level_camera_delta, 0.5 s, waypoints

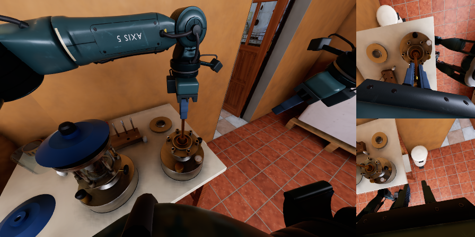R 301 197 283, -21 90 38, 88 1 47, 31. L 16 222 291, 0 100 0, 10 0 -100, 9. Base. Camera 488, 0 64 77, 100 0 0

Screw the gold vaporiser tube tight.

R500500500 L501501499501625499491 B500500500
